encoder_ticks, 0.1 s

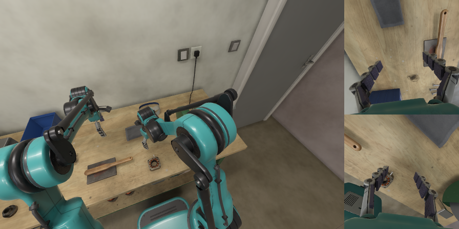R joints -16 24 139 0 89 -11, 477 -51 98, 1 0 -100, 45 -89 1, 75. L joints 2 33 116 0 90 -88, 622 198 175, 0 0 -100, -100 -7 0, 110. Torso joints 213. Camera 49 -25 837, 61 -22 -76, -33 -94 0
1864,2324,3629,2044,3065,1927,75,2071,2429,3365,2051,3073,1045,110,213

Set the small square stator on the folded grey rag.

1817,2258,3681,2046,3071,2207,107,2070,2430,3365,2049,3073,1046,110,213
